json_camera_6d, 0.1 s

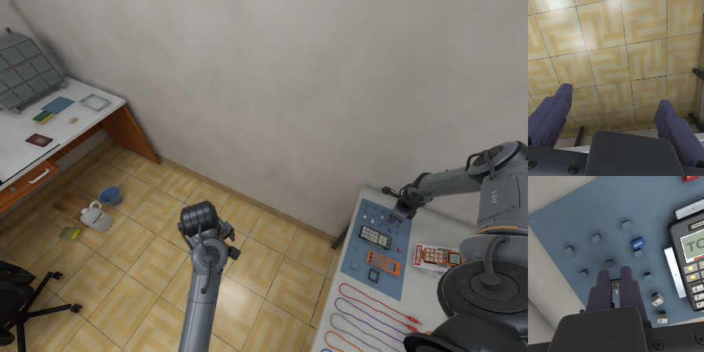R 554 185 951, 6 56 83, -66 65 -39, 12. L -141 215 651, 0 58 82, 74 -55 39, 94. Base. Camera 1730, 0 -58 -82
{"right": {"position": [0.554, 0.185, 0.951], "rotation": [0.750, 0.522, -0.406, -0.658, 0.647, -0.385], "gripper": 0.012}, "left": {"position": [-0.141, 0.215, 0.651], "rotation": [-0.676, -0.602, 0.425, 0.737, -0.552, 0.390], "gripper": 0.094}, "base": [0.000, 0.000, 0.000]}

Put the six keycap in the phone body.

{"right": {"position": [0.520, 0.207, 0.934], "rotation": [0.793, 0.466, -0.392, -0.602, 0.699, -0.387], "gripper": 0.009}, "left": {"position": [-0.141, 0.215, 0.651], "rotation": [-0.676, -0.602, 0.425, 0.737, -0.552, 0.390], "gripper": 0.094}, "base": [0.000, 0.000, 0.000]}
